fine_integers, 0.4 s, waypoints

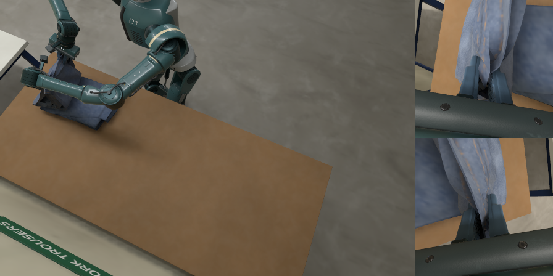R 486 -79 269, 57 -18 -80, 51 -69 51, 12. L 576 -9 268, 2 -59 -81, -51 69 -51, 13. Base. Camera 263 881 1181, -17 -27 -95, -85 53 0
48641,-7930,26918,24823,9601,6847,1207,57600,-924,26767,7580,-27575,9018,1295,0,0,0

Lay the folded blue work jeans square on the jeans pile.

46228,-4444,23910,24743,9517,6930,605,55317,2504,23757,7534,-27597,9013,635,52,-5,0
